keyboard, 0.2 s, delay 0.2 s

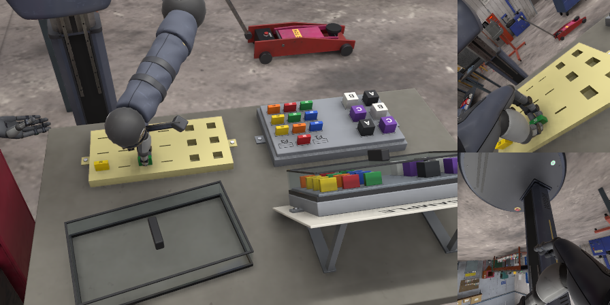R -601 983 1119, 95 -20 24, 2 80 61, 96, tips 15 -12 123, 21 106 124, 4 106 125, -13 107 122, -28 104 102. L -191 760 754, 0 100 4, 18 4 -98, 7, tips 15 -34 125, 24 -56 126, 7 -56 126, -10 -40 66, -21 -39 59. Base. Camera 1666, 0 70 71, 100 0 0

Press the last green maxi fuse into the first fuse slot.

L> d1 r18 x7 thumb 1 -5 -3 index 0 4 -2 middle 0 4 -2 ring 0 0 -1 little 0 0 -1
